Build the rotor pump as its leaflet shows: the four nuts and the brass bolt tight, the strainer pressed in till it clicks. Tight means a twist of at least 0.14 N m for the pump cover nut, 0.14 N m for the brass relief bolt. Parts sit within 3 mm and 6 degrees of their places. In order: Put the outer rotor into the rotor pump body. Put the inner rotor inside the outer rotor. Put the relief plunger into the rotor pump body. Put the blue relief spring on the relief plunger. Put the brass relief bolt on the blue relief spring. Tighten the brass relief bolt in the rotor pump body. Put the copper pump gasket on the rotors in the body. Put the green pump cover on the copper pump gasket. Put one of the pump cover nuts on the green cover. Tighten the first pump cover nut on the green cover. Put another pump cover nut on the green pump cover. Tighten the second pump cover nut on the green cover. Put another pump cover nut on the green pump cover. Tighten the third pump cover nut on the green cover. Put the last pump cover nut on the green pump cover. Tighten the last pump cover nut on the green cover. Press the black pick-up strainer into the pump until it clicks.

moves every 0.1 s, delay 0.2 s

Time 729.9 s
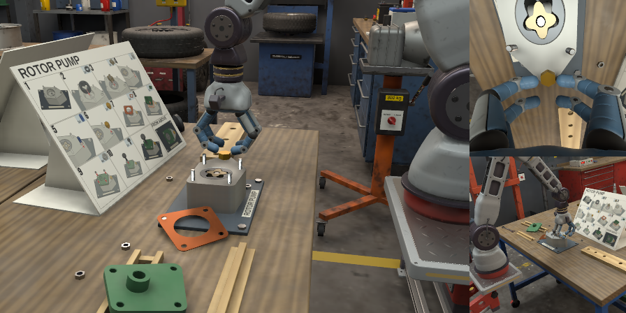C521 R495587484500600500400500506025t518480630i518520631m482520630r482480630e554453464

R495504498500461500500t501505500i500495500m500495500r500505500
R498503499500488500500i500495500m500495500
R503502501500522500500t500499500i500496500m500495500r500505500
R507501502500548500500t500502499i500495498m500496498r500504498
R509501502499561500500t500503498i500495497m500496497
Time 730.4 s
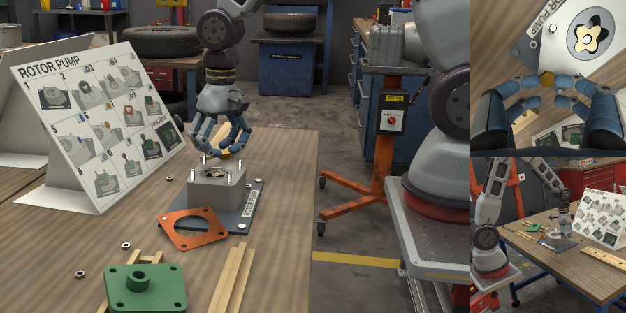C521 R493588483500600500416500445018t519482630i518517630m482516631r482484630e553454464

R510501500499564500500t500505498i500494497m500496497r500504498
R510501498500564500500i500492497m500496499r500504499
R509501496500563500500t500506498i500491496m500496499r500504498
R508501494499563500500i500490496r500503499
R507501492499563500500t500506498i500489495m500497499r500503499
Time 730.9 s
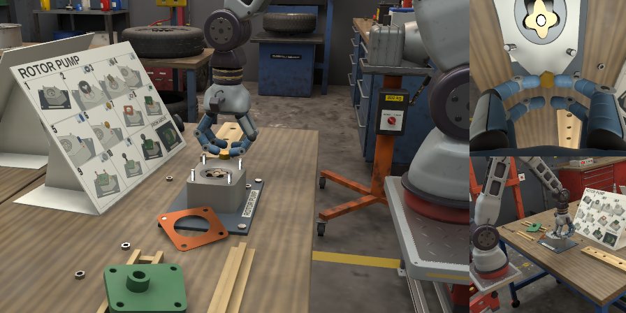C521 R497588483500600500417500555018t519483630i518517630m482509628r482490628e555453464

R505501491499563500500t500507497i500488494m500497498
R503501490500563500500i500487494r500503499
R501501490500563500500t499507496i500486493m500497498r500503498
R499501490499563500500t499506497i500488494m500500501r500500499
R497501490499563500500t500504498i500490495m500502501r500498501
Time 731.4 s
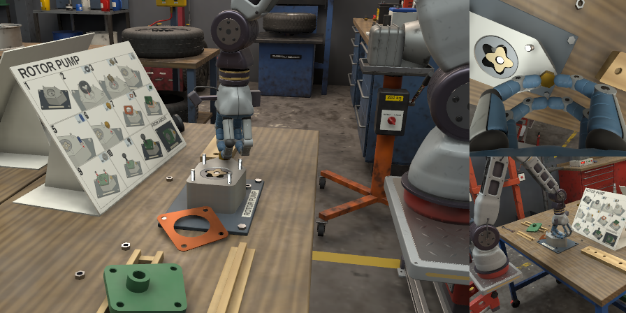C521 R499588479500600500512500599017t519484630i518517631m482507626r482493626e557452462

R495501491499559500500t500503499i500493497m500502501
R496500494499538500500t500501500i500498499m500500499r500501500
R499498498500511500500t500499500i500501500m500499499
R502497502500478500500r500501499
R504497505500453500500t500498500i500501500m500501500r500499500
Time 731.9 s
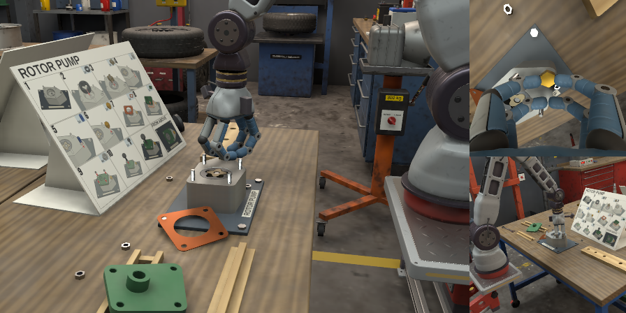C521 R498588476500600500578500562017t518484630i518517631m482508627r482492627e556452460

R505498508501440499500t500498500i500502500m500502500r500498500
R503499509501437500500t500496500i500503500m500504500r500496500
R501500510501437500500i500504500m500509502r500491502
R499500509500441500500i500502500m500509503r500491503
R499500505500461499500i500500499m500507503r500493503
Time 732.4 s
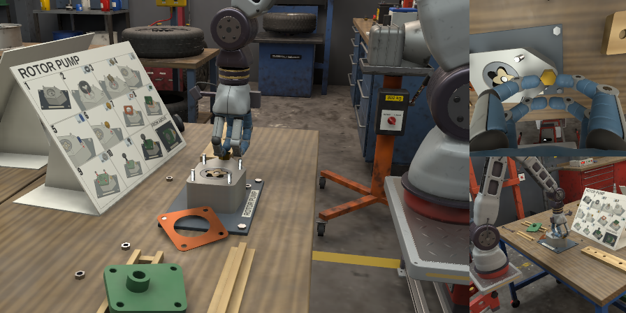C521 R499587479500600500504500600024t518480630i518520631m482510626r482490627e558451462

Rt500500501i500498499m500504502r500496502
R500500501m500503501r500497501
Rt500501500i500499500m500502501
hold
hold
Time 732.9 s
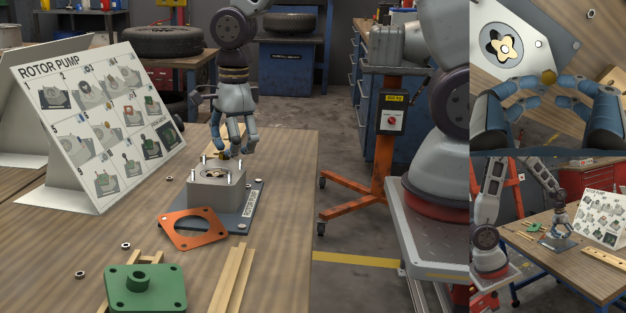C521 R499587481500600500459501591025t518479631i518520630m482519630r482481630e557452463

R498500503501475501500
R496500506501450501500
R493500506501438500500
R492500505501437499500
R491500503500437499500
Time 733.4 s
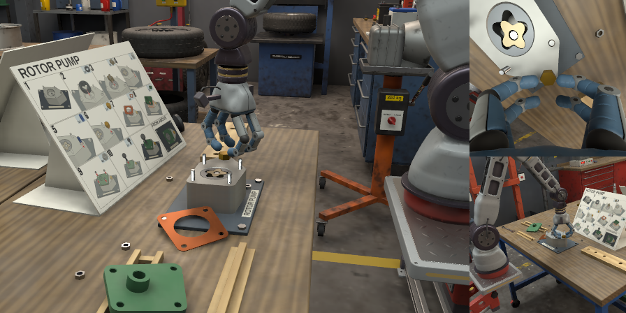C521 R498587483499600500418499557025t518480630i518520630m482520630r482480630e557452463

R490500502500437500500
R490502499500437500500
R492503497501441500500t500502500i500499500m500498500r500501500
R495504498501461500500t500505500i500495500m500495500r500505500
R499502499500488500500
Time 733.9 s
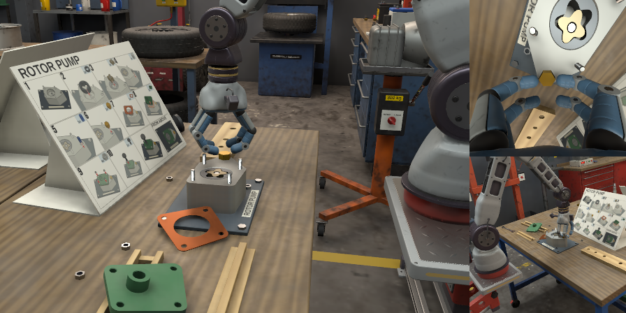C521 R493588483500600500416500446022t518481630i518519630m482519630r482480630e553454464

R503502501500522500500t500504500i500496500m500496500r500505500
R507501502500548500500t500502499i500496498m500496498r500504498
R509501502500561500500t500502498i500495498
R510501500499564501500
R510501498499564501500
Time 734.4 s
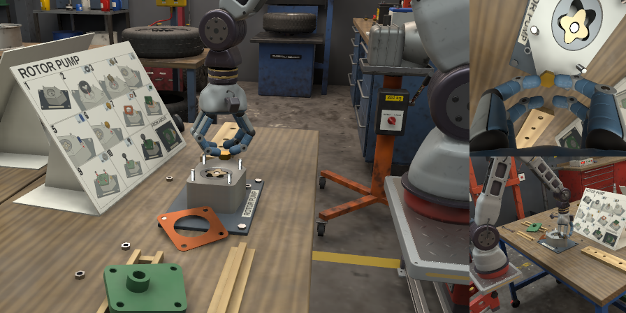C521 R495588484500600500400500503018t518483630i518517630m482513629r482487629e554454464

R509501496499563500500t500504499i500493497m500497499r500503499
R508501494500563500500t500505499i500492497m500496499r500504499
R507501492500563500500i500491496m500496498
R505501491499563500500t500505498i500490496m500496499r500503499
R503501490499563500500t500505498i500489495m500497499r500503499
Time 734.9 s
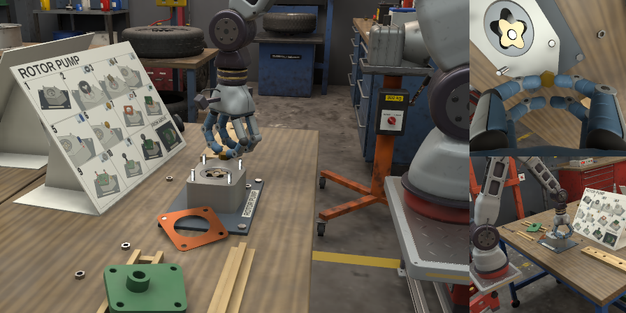C521 R499588482499600500449499586017t518484630i518517631m482509628r482490628e557452463

R501501490499563500500t500506497i500488494m500497499
R499501490499563500500i500487493r500503498
R497501490499563500500i500489495m500500499r500500499
R495501491499558499500t500503498i500492496m500501500r500499500
R497499494499538499500t500501499i500497499
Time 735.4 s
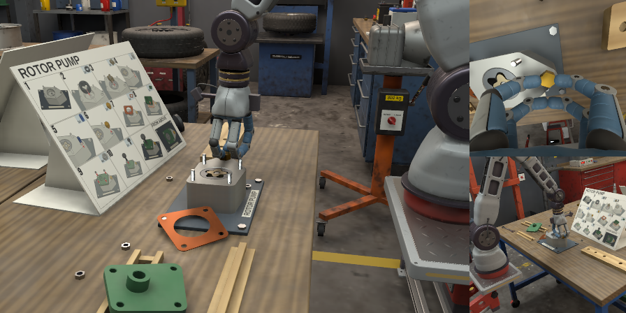C521 R499588477499600500554500584017t518484630i518517631m482507626r482493626e557452461

R499498498500513500500t500499500i500499500
R501497501500488500500i500501500
R503497503500469500500t500499500m500501500r500499500
R504498506501453500500t500498500m500502500r500498500
R504499508501443500500t500497501i500503500m500507502r500493502
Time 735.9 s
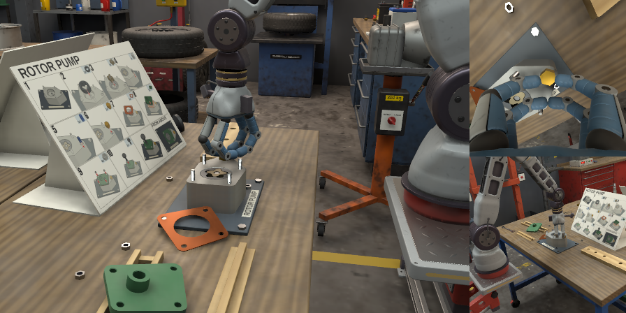C521 R499587477500600500558500581020t518483630i518518631m482508627r482491627e557451461

R502500509501438500500t500497500i500504500m500510503r500490503
R501500510500437500500i500502500m500509503
R498500509501436500500i500500499m500506502r500494502
R496500509501436499500
R494503508501436499500m500502501
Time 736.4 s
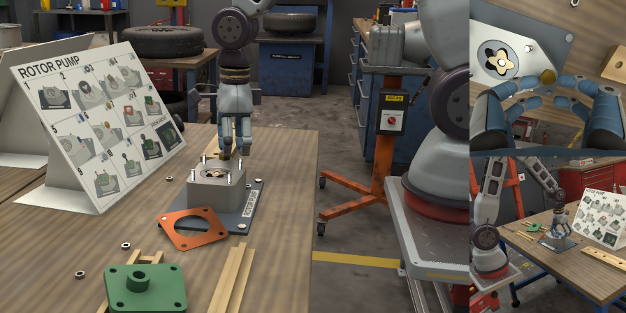C521 R499587481499600500465500594026t518479630i518521631m482518630r482481630e558451462

R494507507500441500500
R496506503500462500500
R498502501500484500500
hold
hold
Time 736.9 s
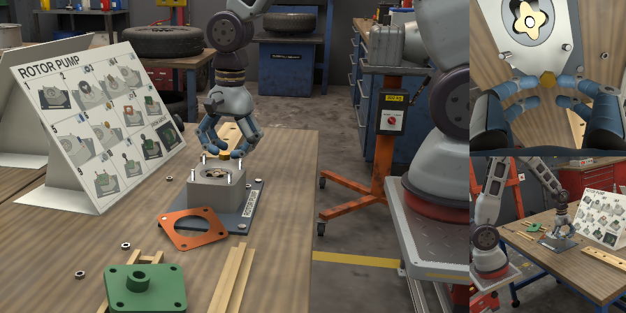C521 R497589484500600500409500541025t518479630i518521630m482520631r482480630e555453464

R499497501500492500500
R498494501501484500500
R497498501501479500500
R497504500500479500500t500502500i500499500m500498500r500501500
R498506501500486500500t500506500i500495500m500495500r500505500
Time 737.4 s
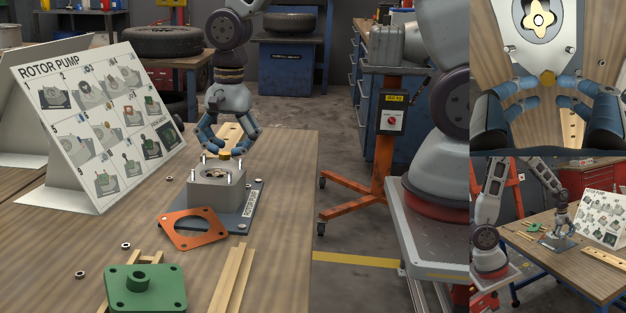C521 R496588484500600500402500519025t518479630i518521630m482520631r482480630e555453464

R499504500
R500502500500499500500i500495500m500495500r500505500
Rt500498500i500501500m500495500r500505500
Rt500502498i500494497m500495497r500504498
Rt500509494i500483490m500486490r500514491
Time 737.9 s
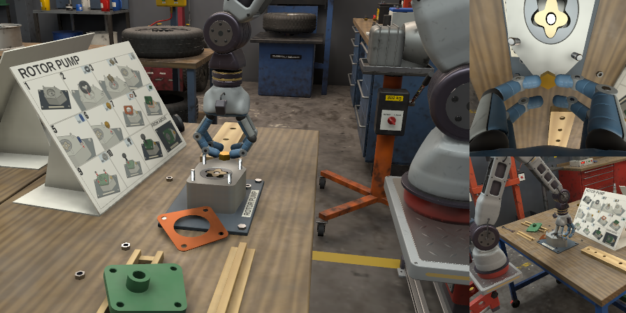C521 R496589484500600500401500511020t518483630i518518631m482513631r482487630e554454464

Rt500516490i500474483m500479484r500521484
Rt500517490i500473482m500481486r500519486
Rt500519489i500472482m500482489r500518489
Rt501518489m500483490
Rt501517490i500473483m500484490r500517490
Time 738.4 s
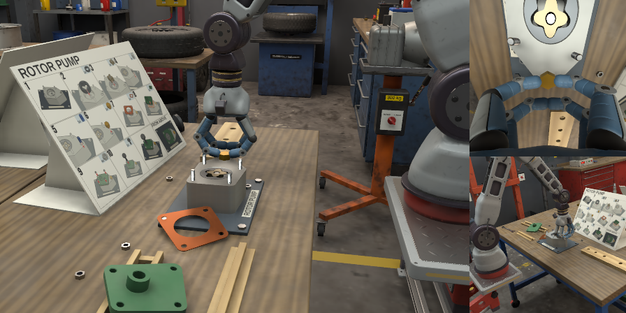C521 R496589484500600500401500511016t518484630i518517630m482505625r482494626e554454464

R500501500500501500500t500515491i500475485m500486491r500515491
R502501499500511500500t499514492i500477487m500487492r500513492
R503501499500523500500t500513493i500479488m500489493r500511493
R504501499500529500500t500511493i500481489m500491494r500509494
R504501498500530500500t500510495i500482491m500493496r500507496
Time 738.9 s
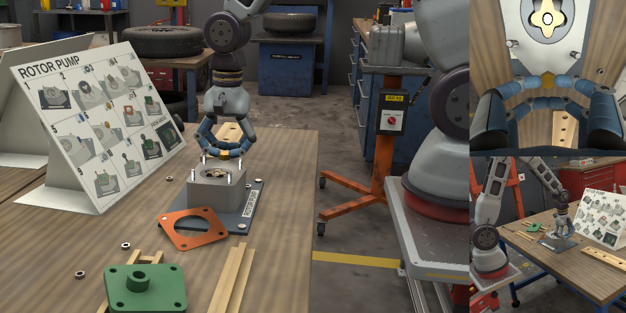C521 R496589484500600500403500525016t518485630i518517631m482505627r482494627e554453464

R504501498500530500500t500509495i500484492m500494497r500505497
R504501497500530500500t501508495i500485492m500495497
R504501497500530500500i500485492m500496497r500504497
R504501497500528500500t500508496i500486493m500497498
R503501499500519500500i500485492m500496498
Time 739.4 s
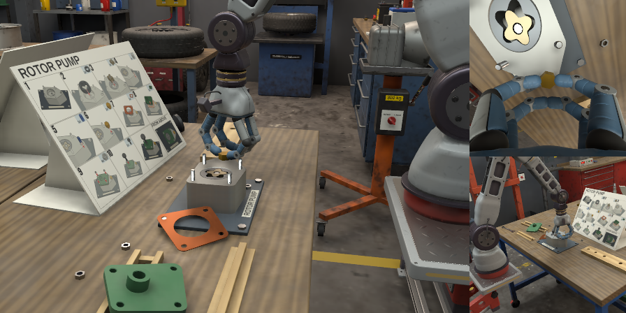C521 R498589483499600500428499569019t519483631i518518631m482505627r482494627e555453463

Rt500507496i500487494r500504498
R503501501t500503498i500495498m500499499r500501499
Rt500500499i500501500m500501500r500499500
R503500501t500499500
Ri500501500m500501500r500499500
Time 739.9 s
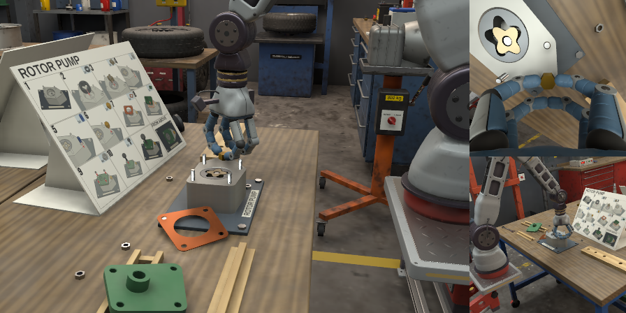C521 R498589482499600501440499580019t519483631i518518632m482506627r482493627e556452463

Rt500499500i500501500m500501500r500499500
Rt500497500i500502500m500503500r500497500
R500499500t500494500i500504499m500508501r500492501
Rt500496500m500511503r500490502
Rt500501500i500501499r500492502
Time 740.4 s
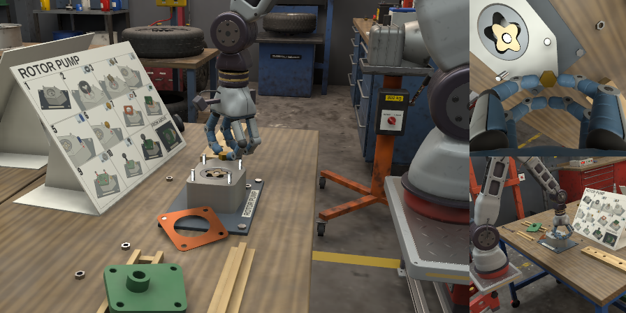C521 R499589482500600501440499580030t519477631i518523631m482512628r482487628e556452463

Ri500499499m500506502r500495502
R500500500500499500500i500497500
R499497501500492500500i500497500
R498495502500482499500
R495498504500467499500
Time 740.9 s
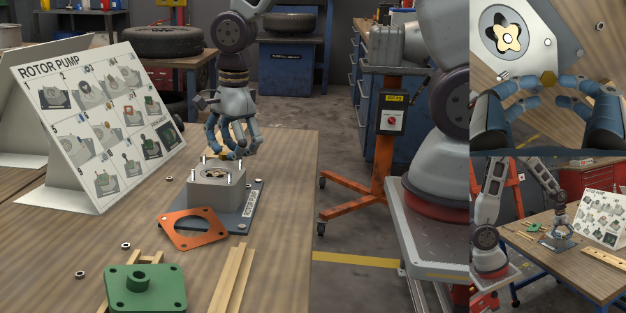C521 R499588482500600500437499578026t519480631i518522631m482520630r482481630e556452463

R494505504500458500500t500502500i500498500m500499501r500502500
R496506503500469500500t500505500i500495500m500496501r500505500
R499504501500487500500i500495500m500495500
Rt500504500i500495500m500495500r500505500
Rt500499500i500499500r500502500
